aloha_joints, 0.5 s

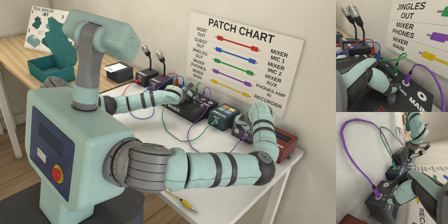R joints 78 49 -55 70 111 -56 -59, 717 -146 856, 53 0 -85, 0 100 0, 12, tips 11 22 105, 14 56 105, 5 37 62. L joints 61 28 -32 74 13 -74 151, 782 176 853, 76 -38 -53, -44 -90 0, 12, tips 12 -22 104, 13 -57 105, 5 -36 62. Torso joints 162. Base. Camera -218 -629 1554, 60 60 -53, 72 -69 3
[1.068, 0.487, -0.556, 1.295, 0.225, -1.284, 2.634, 0.15, 0.012, -0.022, 0.104, 0.013, -0.057, 0.105, 0.005, -0.036, 0.062, 1.362, 0.856, -0.954, 1.220, 1.938, -0.971, -1.036, 0.14, 0.011, 0.022, 0.105, 0.014, 0.056, 0.105, 0.005, 0.037, 0.062, 0.162, 0.000, 0.000, 0.000]

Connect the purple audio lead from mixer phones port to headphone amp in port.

[0.999, 0.590, -0.561, 1.447, 0.313, -1.238, 2.555, 0.13, 0.012, -0.023, 0.105, 0.013, -0.055, 0.105, 0.005, -0.036, 0.062, 1.389, 0.889, -0.952, 1.267, 1.949, -1.002, -0.981, 0.12, 0.012, 0.023, 0.105, 0.013, 0.055, 0.106, 0.005, 0.037, 0.062, 0.162, 0.000, 0.000, -0.001]
